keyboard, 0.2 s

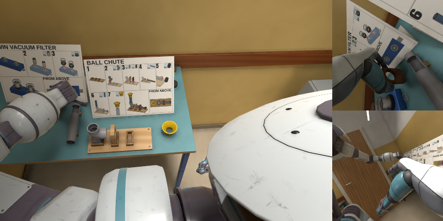R 216 800 255, -72 32 -61, -69 -38 62, 119, tips 21 -14 152, 30 130 154, 6 130 154. L -497 912 681, -56 82 -9, 17 1 -99, 32, tips 22 -21 153, 22 -93 155, 9 -54 81. Base. Camera 1803, 4 81 58, 100 -5 0

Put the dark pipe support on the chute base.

L> d19 r30 s8 k1 q1 l4 x15 middle 0 -1 -1
